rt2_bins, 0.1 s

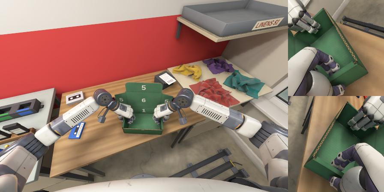R 425 -120 790, -1 -12 -99, 12 99 -12, 4, tips 15 39 123, 25 57 125, 8 58 125, -10 43 56, -22 41 51. L 442 84 779, 1 7 -100, 10 99 7, 15, tips 15 -29 124, 23 -59 124, 6 -59 123, -11 -48 63, -22 -42 51. Base. Camera 126 -3 1380, 64 -3 -76, -5 -100 0

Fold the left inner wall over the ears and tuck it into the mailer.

0 128 128 128 128 128 128 255 128 128 128 128 128 128 128 128 128 128 128 128 128 128 128 128 129 128 137 127 128 201 128 128 128 128 128 128 128 128 128 128 128 128 128 128 128 128 128 128
